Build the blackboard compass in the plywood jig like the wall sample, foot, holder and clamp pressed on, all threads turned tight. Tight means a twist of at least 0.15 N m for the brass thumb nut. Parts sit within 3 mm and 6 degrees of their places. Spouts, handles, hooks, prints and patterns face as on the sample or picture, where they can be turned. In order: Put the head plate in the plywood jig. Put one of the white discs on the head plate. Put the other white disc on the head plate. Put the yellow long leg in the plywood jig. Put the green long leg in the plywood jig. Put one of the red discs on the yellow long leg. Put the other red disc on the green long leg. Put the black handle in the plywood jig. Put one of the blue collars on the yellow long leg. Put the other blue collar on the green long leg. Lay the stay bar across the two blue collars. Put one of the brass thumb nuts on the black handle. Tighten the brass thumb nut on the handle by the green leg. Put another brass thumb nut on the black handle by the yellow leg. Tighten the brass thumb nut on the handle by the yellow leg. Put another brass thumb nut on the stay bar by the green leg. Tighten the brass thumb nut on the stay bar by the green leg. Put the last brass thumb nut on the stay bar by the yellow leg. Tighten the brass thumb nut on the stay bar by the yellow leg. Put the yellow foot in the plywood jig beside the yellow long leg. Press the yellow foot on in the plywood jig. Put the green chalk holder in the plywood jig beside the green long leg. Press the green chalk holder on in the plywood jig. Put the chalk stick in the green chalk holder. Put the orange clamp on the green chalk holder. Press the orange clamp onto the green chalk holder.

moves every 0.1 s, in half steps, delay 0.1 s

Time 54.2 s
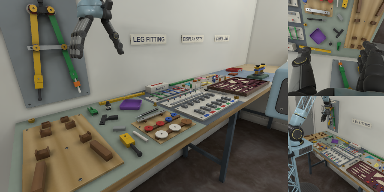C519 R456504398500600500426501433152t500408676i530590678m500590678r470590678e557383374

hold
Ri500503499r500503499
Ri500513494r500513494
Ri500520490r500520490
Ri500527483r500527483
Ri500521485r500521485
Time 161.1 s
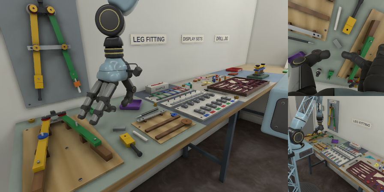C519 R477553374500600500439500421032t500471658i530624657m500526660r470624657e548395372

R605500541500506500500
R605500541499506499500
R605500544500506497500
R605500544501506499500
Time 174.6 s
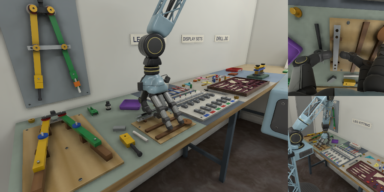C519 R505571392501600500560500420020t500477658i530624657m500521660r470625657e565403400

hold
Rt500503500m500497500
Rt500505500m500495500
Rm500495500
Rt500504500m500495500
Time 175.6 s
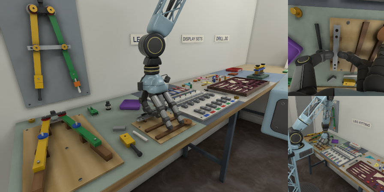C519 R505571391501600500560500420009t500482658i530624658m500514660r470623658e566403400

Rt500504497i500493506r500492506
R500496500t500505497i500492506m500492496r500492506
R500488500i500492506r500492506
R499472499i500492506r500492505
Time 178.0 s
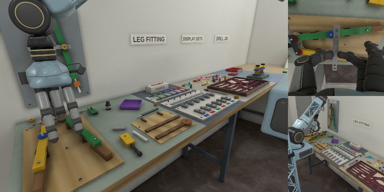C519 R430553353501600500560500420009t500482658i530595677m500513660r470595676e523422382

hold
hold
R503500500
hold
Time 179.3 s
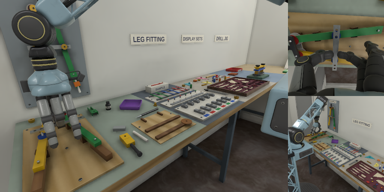C519 R428559357500600500560500420009t500482658i530595677m500513660r470595676e521426383

R500514500
R500514500
R500514500
R500510500
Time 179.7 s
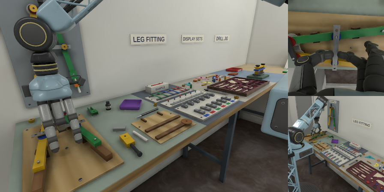C519 R428562357500600500560500420009t500482658i530595677m500513660r470595676e520428383

hold
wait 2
Rt500504498m500495498
R501498499t500501499m500498499
R500496500t500499500m500501500
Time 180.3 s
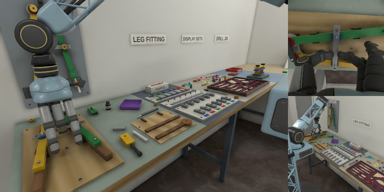C519 R428563357500600500560500420009t500482658i530595677m500513660r470595676e520429383

R500494500
R501488501t500498500
R501480501t500497500i500510495m500504500r500510495
R509466508500504500500t500494500i500517491m500508500r500517491
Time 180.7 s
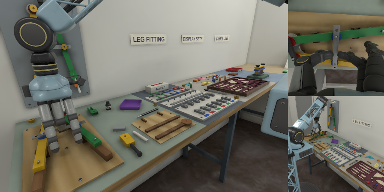C519 R428560357500600500560500420012t500480658i530597676m500515660r470597676e521427383

R517460520500510500500t500493500i500522486m500509500r500520487
R539466543500520500500t500495500i500518487m500507500r500518487
R559480566500528500500r500513490
R577494584500536500500i500507494
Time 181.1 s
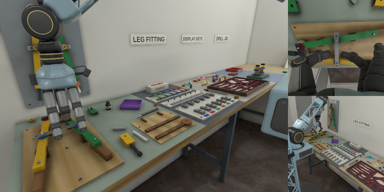C519 R433554363500600501552501415026t500474658i530619662m500524660r470618662e525422384

R585498594499542499500i500504496r500504497
R589498598499546499500r500502498e570464534
R592500601499546499500i500502499
R593500599500544500500r500501499
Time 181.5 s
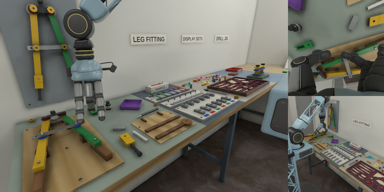C519 R451554382500600500524500403028t500473658i530624657m500524660r470623658e539413390

R590500599500544500500r500504497
R590500599500546497500
R592500601500546497500r500501498
R590500599500544500500
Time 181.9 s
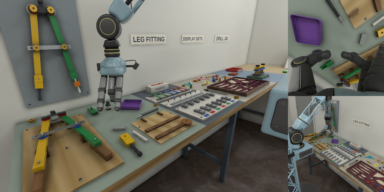C519 R472554404500600500488500401028t500473658i530625657m500525660r470625657e556405395

R590500599500544500500
R590500599499544499500r500501500
R589500601500544497500r500500501
R590498599501546499500r500500501
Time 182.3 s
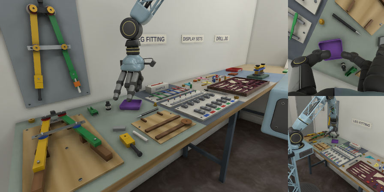C519 R491554425500600499457499410028t500473658i530625657m500525660r470626656e567402399

R592498601501546499500
R592500601500544500500
R590502599500544500500r500501499
R590502599501546499500
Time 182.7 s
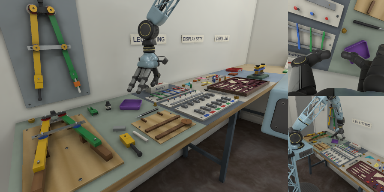C519 R507554443500600499434499425028t500473658i530625657m500525660r470623658e575401402

R590500599501544499500
R590500599500544500500
R593500599500544500500
R592500598501546499500
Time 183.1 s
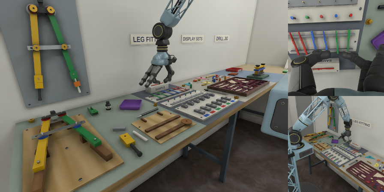C519 R526554463500600499413499450028t500473658i530625657m500525660r470623658e584402406

R590500599501546499500
R590500599501544499500
R590500599500544500500
R590500599500544500500
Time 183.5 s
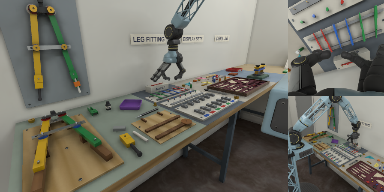C519 R547554486500600499401500485028t500473658i530625657m500525660r470623658e593407414

R589500598501544499500
R580504589503540500500
R572508575503536500500
R555518559501526499500
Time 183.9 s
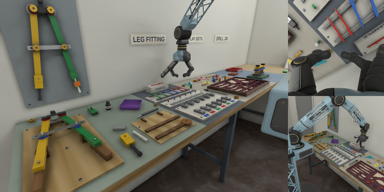C519 R562554502500600500401500511028t500473658i530625657m500525660r470623658e597412419

R537528542500518500500
R519530524500510500500
R511524508
hold
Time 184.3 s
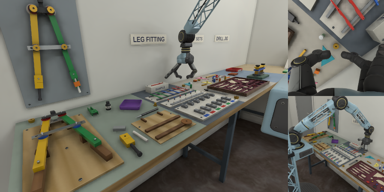C519 R569559510500600499403500523028t500473658i530625657m500525660r470623658e599419424

R499504499
hold
hold
hold
R499506499501502499500
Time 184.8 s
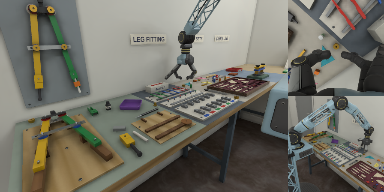C519 R569560510500600500403500523028t500473658i530625657m500525660r470623658e599420425

R499514499501504499500e504506504
R499526499500506500500e503514508
R501534501501508501500
R499538501501508501500
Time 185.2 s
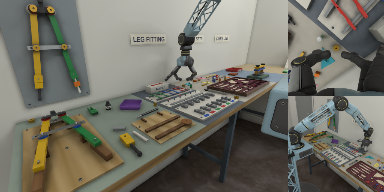C519 R569564510500600500403500526028t500473658i530625657m500525660r470623658e599421426

R499536499
R500528500
R500518500
R500508500
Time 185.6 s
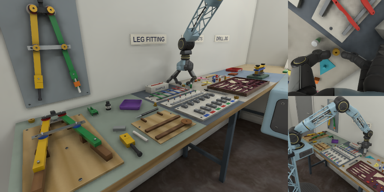C519 R569571510500600500404500529028t500473658i530625657m500525660r470623658e598425428

hold
R500500500
hold
Rt500502500m500498500
Rt500505500m500495500
hold
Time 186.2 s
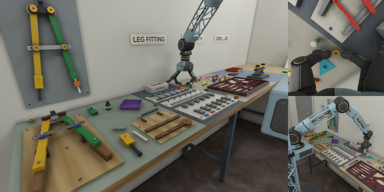C519 R569572510500600500404500529027t500474658i530625657m500524660r470623658e598425428

Rt500504500m500495500
Rt500503500m500495500
Rt500503500m500495500
Rt500499499i500499501m500498498r500501499
Rt500501498i500496503m500496497r500498501
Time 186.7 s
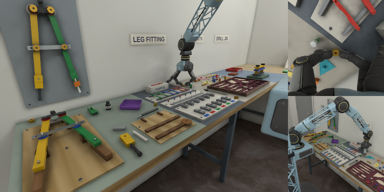C519 R569571510500600501404500529018t500478658i530625657m500519661r470623658e598425428

R500500500i500494505r500496503
R500492500t500503499i500493506m500495499r500496503
R500482500i500492506m500496499r500499501
R499462499i500493505m500495499r500501499
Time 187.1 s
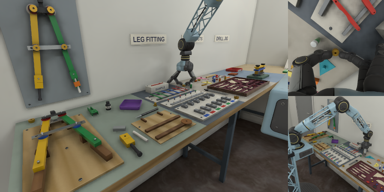C519 R569571510500600500404500529017t500478658i530618663m500517660r470614666e598424428

R496444496500498500500t500504498i500494504m500494497r500500499
R483426486500490500500t500505498i500492505m500493497r500497502
R466418472500480500500t500506498i500492505m500492497r500492505
R439424451499466499500i500492505m500492496r500492505
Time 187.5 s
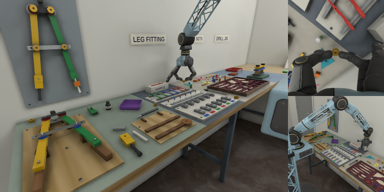C519 R567559508500600501403499524016t500478658i530608669m500517660r470613666e599416422

R416440435499456499500i500492504r500492505
R401464424499448499500i500493504r500492505
R396480421500444500500i500494503r500492504
R397492419500442500500i500495502
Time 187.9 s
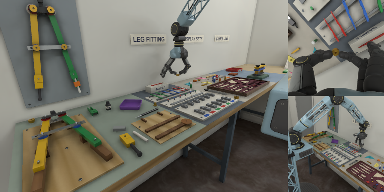C519 R552548497500600501400500497016t500478658i530600674m500518661r470604672e595409415

R394496419500442500500
R396500418499442501500i500498501r500496502
R394500419499442501500
R396500421500442500500
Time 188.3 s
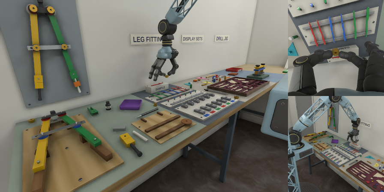C519 R528547478500600501412500452016t500478658i530595676m500518661r470596676e587405410

R394498417500442500500
R396498418500442500500
R397500419499444501500
R394502419499444501500
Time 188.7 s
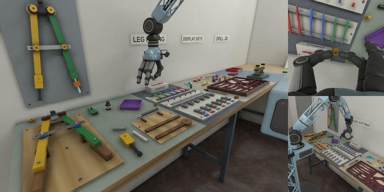C519 R509547464500600501436501423016t500478658i530595676m500518661r470595677e580405408

R396500418499442501500
R396498418500442500500
R396500418500442500500
R394500419500442500500
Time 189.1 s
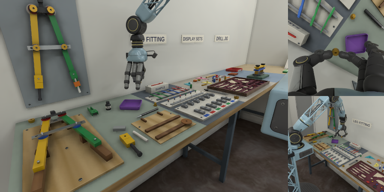C519 R485547445500600500477500403016t500478658i530595676m500518661r470595677e568409407

R397500419500444500500e446530504
R397498419499444501500
R396500418499442501500
R396500418501442501500
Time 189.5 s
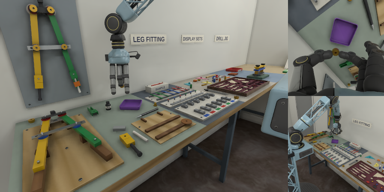C519 R463547429500600500518500402016t500478658i530595676m500518661r470595677e556416407

R394500417501442501500
R396500418500444503500
R396500421499444501500
R397500419501442501500
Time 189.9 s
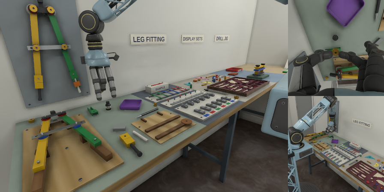C519 R442547412500600500556500417016t500478658i530595676m500518661r470595677e542425404

R397500419501442501500
R404500423501448501500
R416502435500454500500
R434506447500462503500
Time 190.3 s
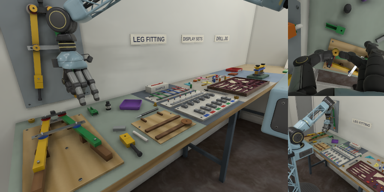C519 R421547396501600500584500445016t500478658i530595676m500518661r470595677e526436398

R450512460500472503500e462540485
R471516478500484503500
R487518490
R497510500
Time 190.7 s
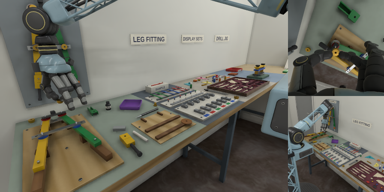C519 R412550389500600500592500461016t500478658i530595676m500518661r470595677e521442396

R501504501500500500500
R500500500
hold
hold
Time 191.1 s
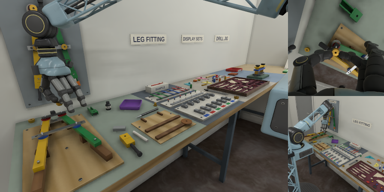C519 R412551389500600500592500461016t500478658i530595676m500518661r470595677e520443396

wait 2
R501506499501500499500
R501512499501500496500
R500522497500500494500
R500526497500500494500
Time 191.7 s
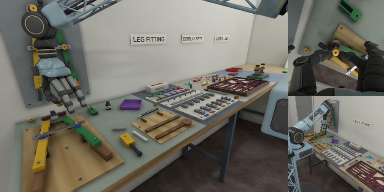C519 R412552389501600500592499461016t500478658i530595676m500518661r470595677e519443395

R501526499
R500518500
R501512501
R500510500
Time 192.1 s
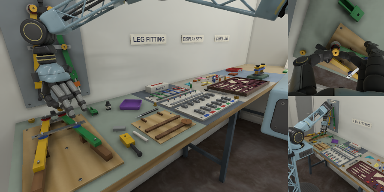C519 R412557388504600500592497461016t500478658i530595676m500518661r470595677e517447395

hold
hold
hold
R500500500500536500500t500506497i500501499m500490495r500501499
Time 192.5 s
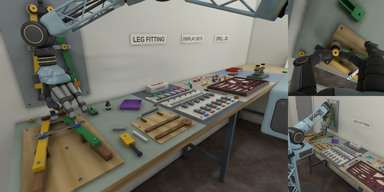C519 R412558388504600500592497461016t500478658i530595676m500518660r470595677e517447395

R500500500500574500500t500509495m500486492
R500500500499594499500m500485492
R500500500499594499500t500510495
R499500501500594500500i500499500m500484492r500499500e497486486
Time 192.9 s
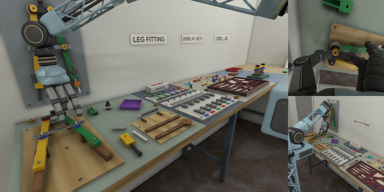C519 R412559388504600499569497427016t500478658i530595676m500518660r470595676e516445392

R499500501500594500500
R499500501500594500500
R500500500500594500500
R500500500500594500500
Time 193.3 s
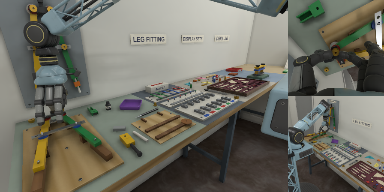C519 R411558388502600497508497400016t500479658i530594676m500518661r470594676e515441389

R501500501499594499500
R501500501499594499500
R501500501500592500500
R500500500500594500500
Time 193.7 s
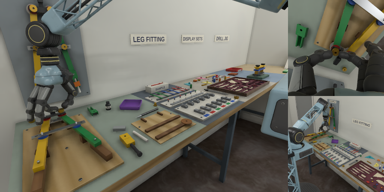C519 R411558389499600496437497422016t500479658i530594676m500518661r470594676e514436382

R500500500500596500500
R500502500500596500500
R500502500500596500500
R500502500500598500500
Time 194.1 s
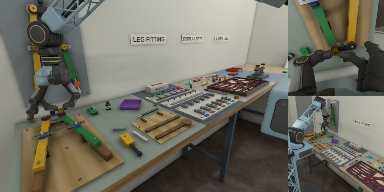C519 R411558389497600498404497471016t500478658i530594676m500518661r470594676e513432376

R500502500500598500500
R501502499500598500500
R501502499500598500500e488490461
R500502500500598500500
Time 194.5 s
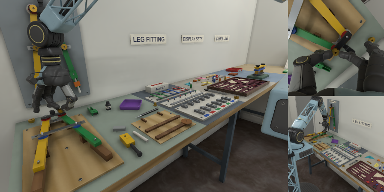C519 R412558389496600500408496540016t500478658i530594676m500518661r470594676e511429367

R500502500500596500500
R501502499500596500500
R501502499500598500500
R501502499501598499500
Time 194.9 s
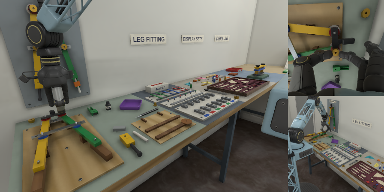C519 R412558389497600502455496589016t500479658i530594676m500518661r470594676e508428359

R500502497501598499500
R499502499500598500500
R500502500500598500500
R500502500500596500500
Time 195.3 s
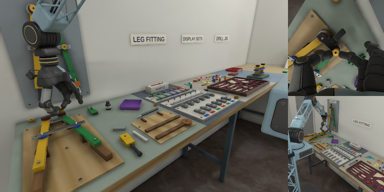C519 R412558389499600504532497595016t500478659i530594676m500518661r470594676e504430347

R501502499500596500500
R500502500500598500500
R500502500499598499500
R499502499499598499500
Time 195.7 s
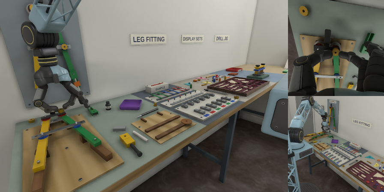C519 R412558389502600504581497559016t500478659i530594676m500517661r470594676e501432342

R500502500500594500500
R500502500501562499500
R500502500501526499500
R500502500500504500500
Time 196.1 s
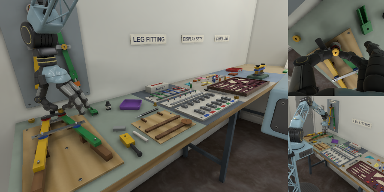C519 R412558388504600502600496502016t500478659i530594676m500517661r470594676e499435336

hold
hold
R501502501500498500500t500506497m500491495
R501502501500494500500t500501500m500499500
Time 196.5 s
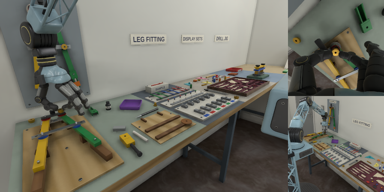C519 R412558388504600502600496500016t500478659i530594676m500518661r470594676e498435336

R501502501500490500500t500499500m500501500
R500500500500482500500
R500498500500452500500t500498500m500502500
R499494501500422500500t500498500
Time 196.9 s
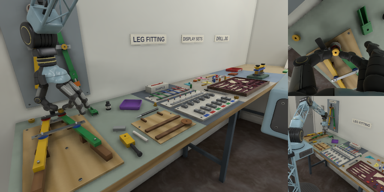C519 R412558388503600503599496517018t500478659i530594676m500519661r470594676e499434337

R500490503500406500500t500495500i500504498m500506500r500504498
R501490501500402500500t500496500i500514493r500514493
R503494497500402500500t500498499i500522487r500522488
R504498496500402500500i500520488m500501499r500520488
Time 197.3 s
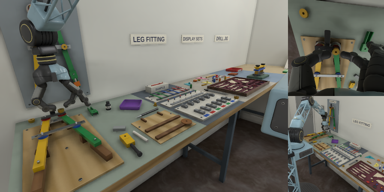C519 R412557388501600504566496575027t500474658i530607669m500524661r470608669e502430343

R504498493500404500500i500512492r500514490
R508498491499402499500i500509493r500509493
R507500490499400499500i500506495r500506495
R508498489500400500500
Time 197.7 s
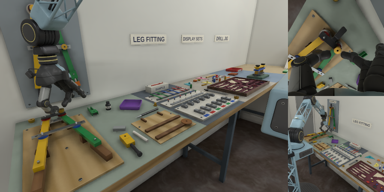C519 R413557387499600504501496600027t500474657i530622659m500524660r470624658e506427350

R513498484500400500500e526480545
R514498483500400500500i500501499r500502498e526484548
R510500490499400499500r500502498e522492546
R503500497499402499500
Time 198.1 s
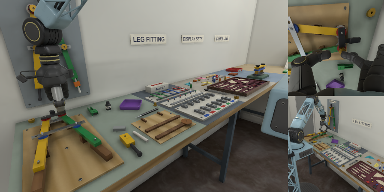C519 R415557384497600503434496575027t500474657i530624657m500524660r470623659e511424359

R500500500499404499500
R500500500500404500500r500503497
R497500503500404500500
R493500510500406500500
